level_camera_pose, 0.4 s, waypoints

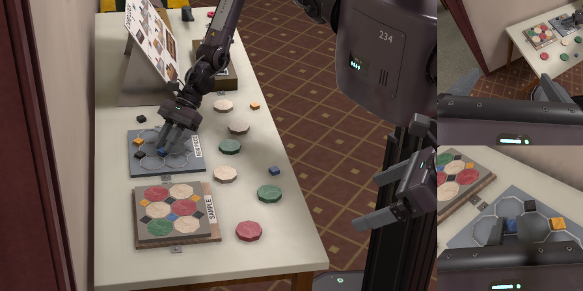R -145 1031 1480, -47 62 -63, -80 0 60, 21. L 242 671 816, -66 68 32, 43 -1 90, 110. Base. Camera 1920, 0 57 82, 100 0 0
R464758620453562437420500560021 L560668454434568532543499590110 B500500500

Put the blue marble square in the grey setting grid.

R464759620453562437420500560000
